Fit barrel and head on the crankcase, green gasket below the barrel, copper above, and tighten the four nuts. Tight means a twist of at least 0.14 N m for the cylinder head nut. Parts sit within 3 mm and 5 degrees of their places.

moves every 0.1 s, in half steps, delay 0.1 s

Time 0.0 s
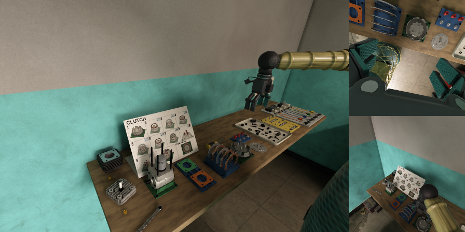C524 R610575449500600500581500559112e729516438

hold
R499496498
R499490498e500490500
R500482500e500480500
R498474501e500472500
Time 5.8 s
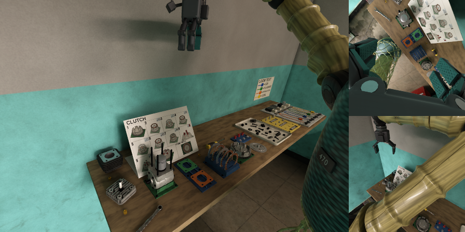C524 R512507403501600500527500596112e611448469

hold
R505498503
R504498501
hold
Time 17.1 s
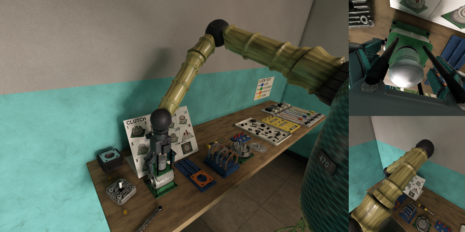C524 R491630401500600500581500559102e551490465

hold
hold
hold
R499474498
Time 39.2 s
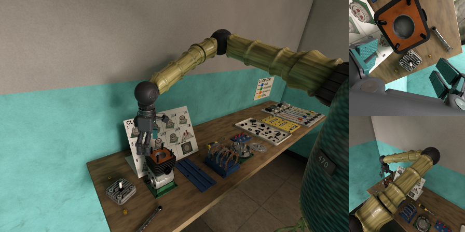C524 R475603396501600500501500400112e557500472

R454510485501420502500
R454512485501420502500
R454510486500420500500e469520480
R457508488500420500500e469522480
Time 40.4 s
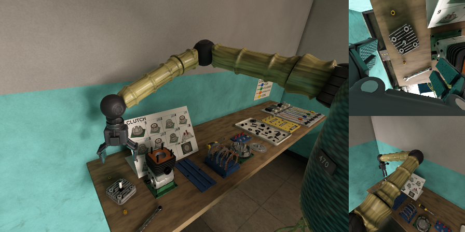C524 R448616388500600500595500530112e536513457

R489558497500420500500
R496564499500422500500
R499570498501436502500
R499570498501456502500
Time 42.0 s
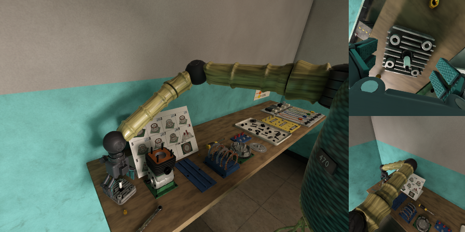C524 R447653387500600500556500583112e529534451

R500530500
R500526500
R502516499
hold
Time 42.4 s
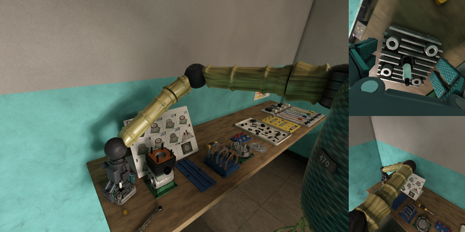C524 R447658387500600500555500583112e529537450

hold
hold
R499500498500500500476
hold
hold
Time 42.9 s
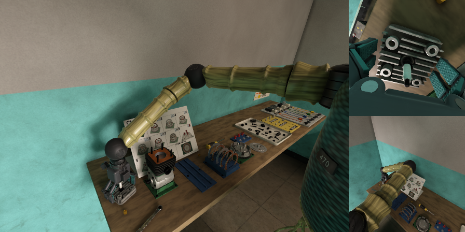C524 R447658387499600500555501583108e529538450

hold
R500494500
R500468500e505488509
R499436498e506470513
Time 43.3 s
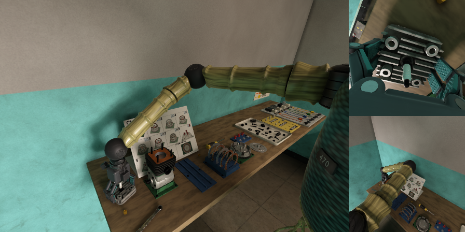C524 R447658387500600500555500583100e529537450

R499404498e514448521
R500378500e515434523
R500370500e519430522
R502374499501504498500
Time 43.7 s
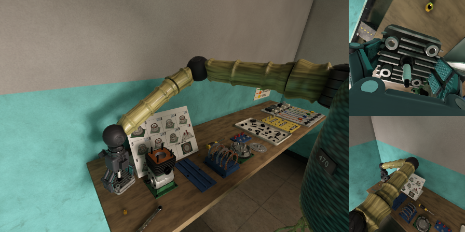C524 R447636387499600500555501583100e533524455

R504380501499522498500
R508390500500542500500
R518408505500554500500
R529422508499562498500
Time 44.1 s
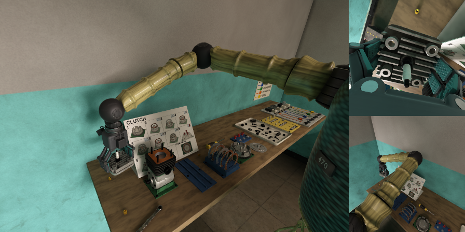C524 R448614387499600500568501573100e536513458

R539440511499564498500
R546454515500564500500e538472530
R551466516500564500500
R555474517499562498500
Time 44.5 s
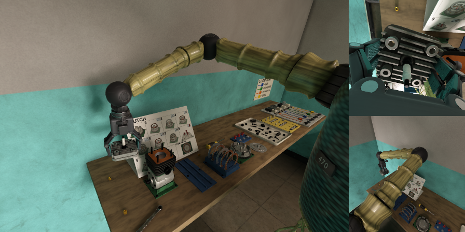C524 R458600390499600500596501527100e546503465

R557484516499562498500
R557490516500564500500
R560494518500564500500
R562492519498562501500
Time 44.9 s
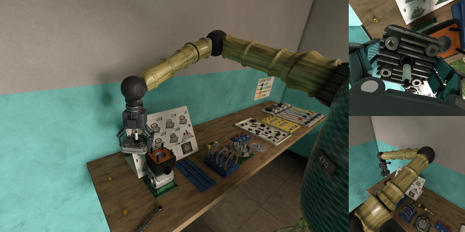C524 R470597394499600500598501478100e556499471

R566494520498562499500e552502535
R567496522499562498500
R564506521499560498500
R555516517500552500500
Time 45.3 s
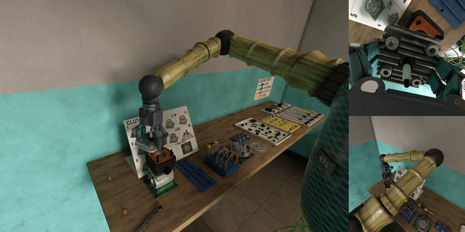C524 R485597399499600500576500435100e568500479

R532526509502534499500
R511530501499518498500
R499520498499508498500
hold
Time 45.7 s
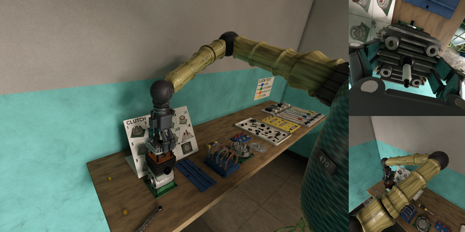C524 R491603401500600500559500420100e570502480

R501496498
hold
hold
hold
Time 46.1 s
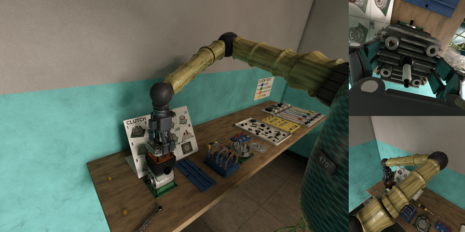C524 R491603401500600500559500419100e570502480

hold
R499496498
hold
hold
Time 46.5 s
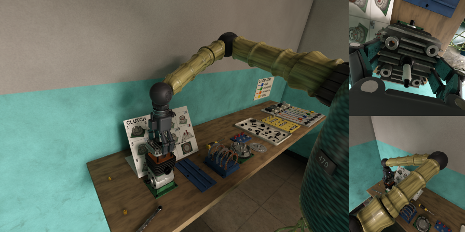C524 R491603400500600500559500419100e570502480

hold
R500506500
R502514499
R502516499
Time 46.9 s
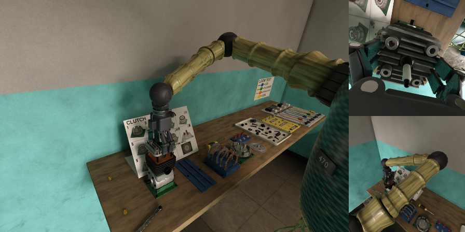C524 R491605401500600500559500419100e569502480

R499512498
R499506498
hold
hold
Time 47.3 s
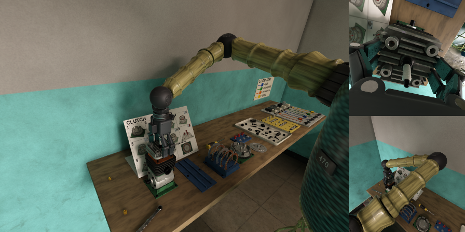C524 R491607401500600500559500419100e569503480

hold
R499516498
R499532498
R498532499e491520498
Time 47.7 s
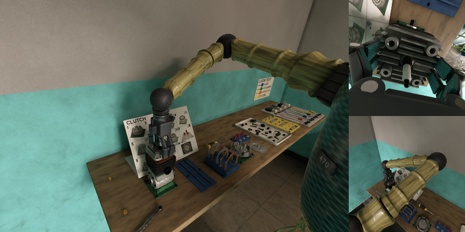C524 R491611400500600500559500419100e567505480

R498518499
R499506498
R499502498501500502512
hold
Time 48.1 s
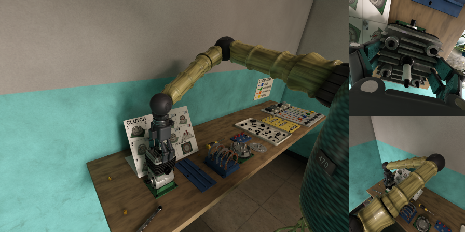C524 R491614401500600500559500420101e567507480

R499500498500500500500
hold
hold
hold
hold
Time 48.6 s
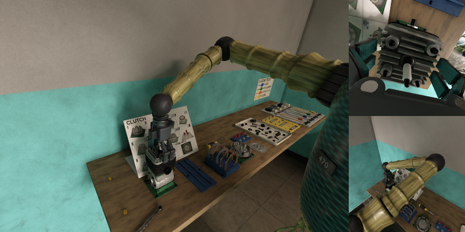C524 R491614400500600500559500420112e567507480

hold
R502500501
hold
hold
R499498498
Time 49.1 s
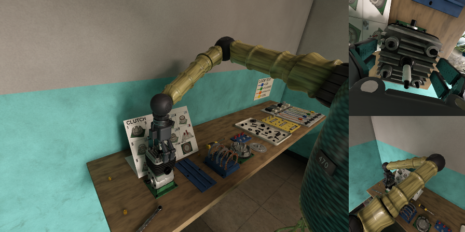C524 R491614401500600500559500420112e567507480

hold
R499494498
R501474498
R502446499
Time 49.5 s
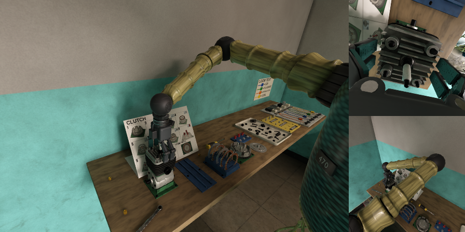C524 R491613401500600500559500420112e568506480

R500414500
R505402503500500500460
R528436525500500500460e552486522
R554486555501500498460
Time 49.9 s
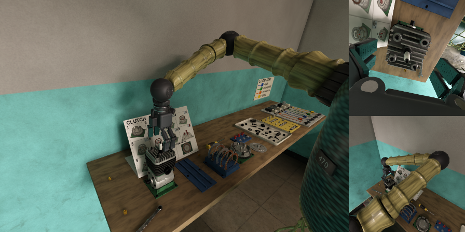C524 R492595402499600500559501420109e576499483

R570522575499500498460
R576538580500500500462
R578544579
R577544575
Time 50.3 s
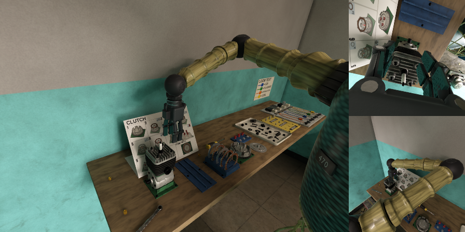C524 R506599416499600500559500420049e593504490

R577544577
R578544579e619556523
R578544579
R577546577
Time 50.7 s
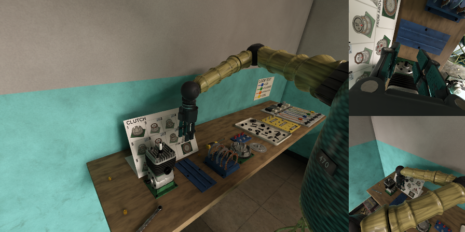C524 R523609433499600500560500420038e619515496

R575544578
R574546574
R565564564
R551582552
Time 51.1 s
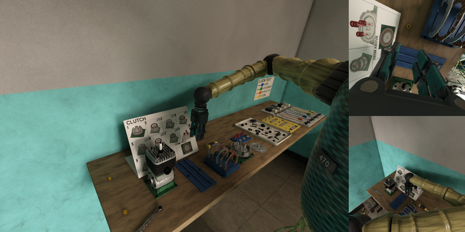C524 R542621452499600500559500420038e650528495

R526594530
R507594508
R499574498
R499550498
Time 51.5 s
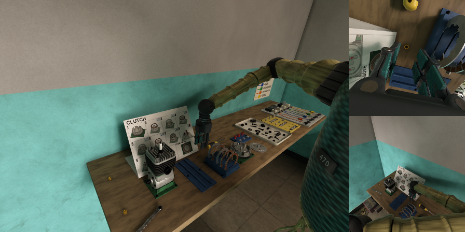C524 R547642458500600500560500420038e646528496

R501522498
hold
hold
hold
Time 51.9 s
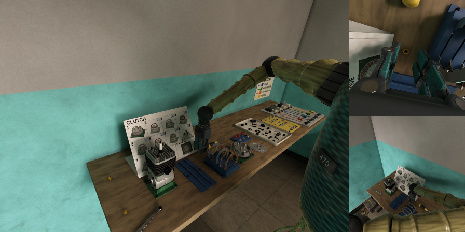C524 R547646457500600500559500420038e644528496

hold
R499500498
R500510500500498500486
R499530502500492500500
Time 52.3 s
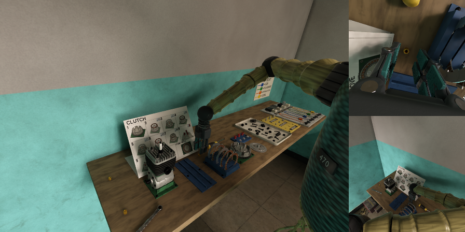C524 R547647457500600500560500420036e643528496

R499542502500492500500e470502503
R498542501e469502501
R498528499e479504500
hold
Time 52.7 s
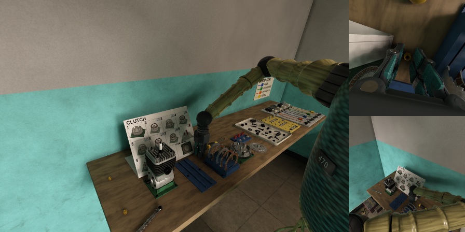C524 R546656458500600500563500422024e637528497

R501500498
hold
hold
R500498500
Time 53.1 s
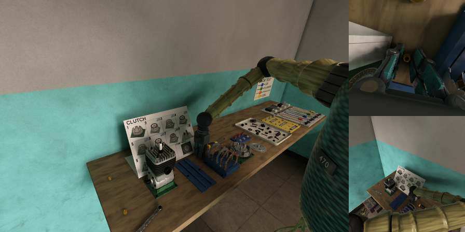C524 R547656458500600500563500422024e637528497

R502498501500498500476
hold
hold
hold
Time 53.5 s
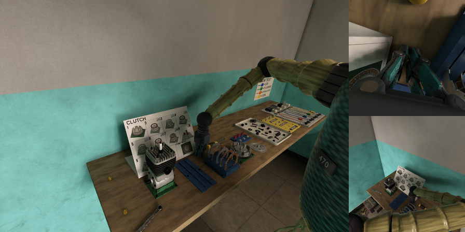C524 R547656458499600500563500423008e638529497

R499494498
R499470498
R497440497500498500500
R499410496500480500500
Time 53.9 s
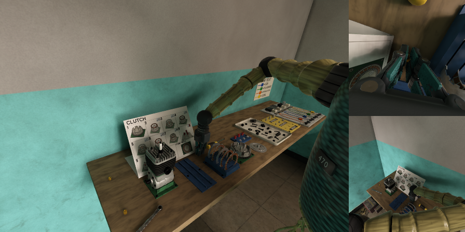C524 R547649458499600500564500423008e643529496

R498388494501458498500
R486382481501438498500
R471388465499422498500
R451410441499412498500
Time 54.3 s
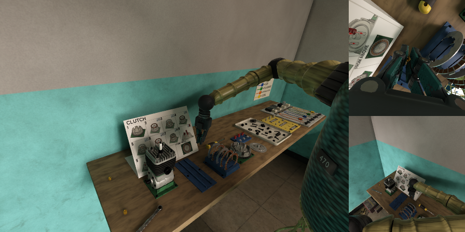C524 R545627455499600500587501451008e651530495

R435430423501406498500
R429444417502402499500
R431452416500402500500e387448500
R434456417498402501500e389452493
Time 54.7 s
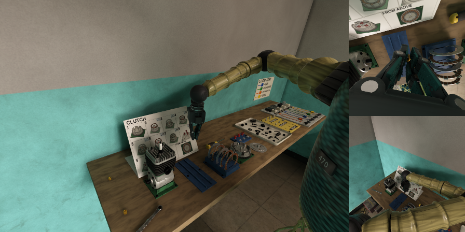C524 R529611437500600501596500530008e627517497

R434456419498404501500e390450487
R434456419500404500500e390448480
R434456417500402500500e393450476
R434456417500402500500e392454467
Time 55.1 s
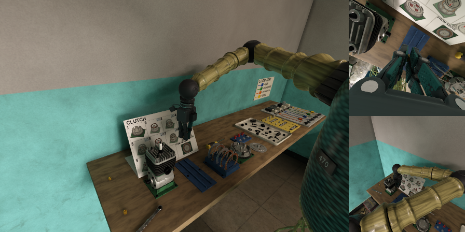C524 R514602420500600500550500587008e602506493

R431454416500404500500e392454461
R429452415500406500500e395458456
R428450411500408500500
R428452411498416501500
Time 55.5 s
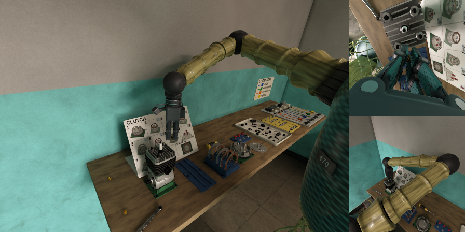C524 R500593403500600501488499599008e584499486

R434464417498428501500
R457512448501450502500
R484560480501472502500
R497568497498488501500
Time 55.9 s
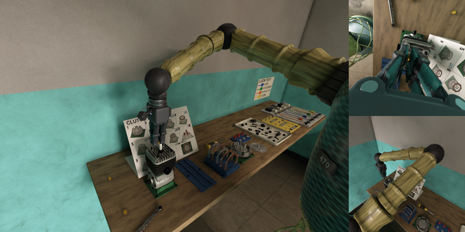C524 R488591389500600501444499583008e564493475

R501550504
R502524501
R501506498501500502500
hold
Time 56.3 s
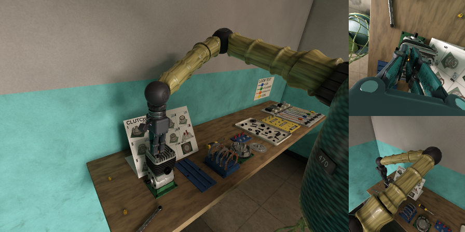C524 R488600389500600500441500581008e561498474

hold
hold
hold
R502508501e501512502
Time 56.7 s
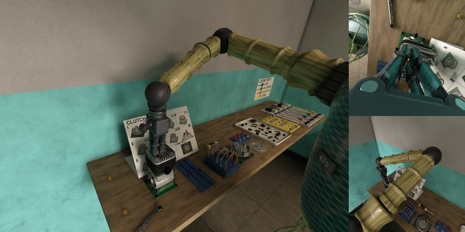C524 R488600389500600500441500581008e561498474

R503516503
R502516501
R500510500
R499508498
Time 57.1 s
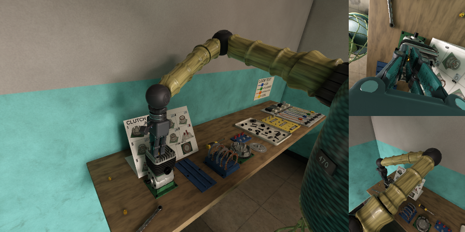C524 R489603389500600500441500581008e561500475

R499508498500506500500
R500506500500542500500
R500502500500582500500
R500498500500598500500e500498500
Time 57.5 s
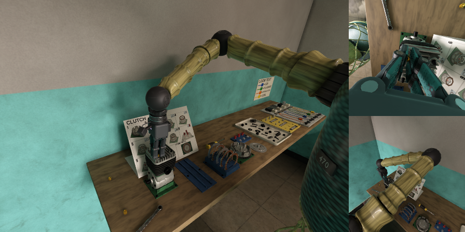C524 R489605389500600500461500592008e560500474

R500498500500602500500
R500498500500602500500
R500498500500602500500
R500498500500602500500e503500503
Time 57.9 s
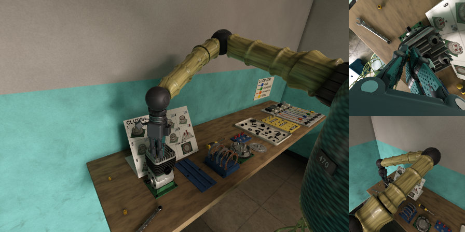C524 R489605389500600500545500589008e560499474

R500498500498602501500
R500498500499602502500
R500498500501600502500
R500498500500600500500
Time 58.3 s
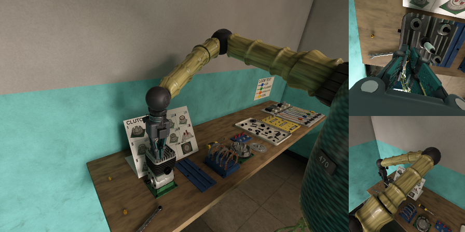C524 R489605389500600500591500541008e560499474

R500498500500602500500e500498500
R500498500500602500500
R500498500500602500500
R500498500500602500500
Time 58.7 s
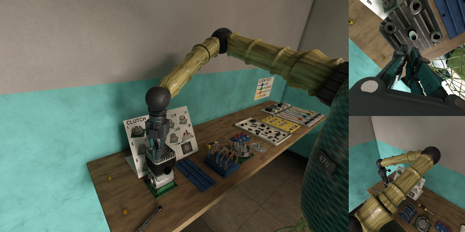C524 R489605389500600500593500464008e559498473

R500498500498600501500e502500499
R500498500498600501500
R500498500500602500500
R500498500501602502500e499496498
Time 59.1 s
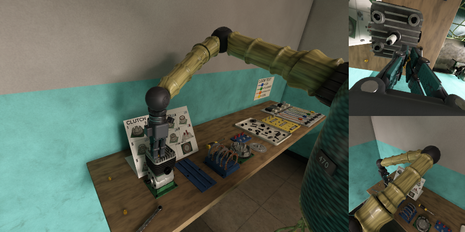C524 R489605389500600500542500409008e559497473

R500498500501602502500
R500498500500600500500
R500498500500602500500
R500498500501602502500e502496501
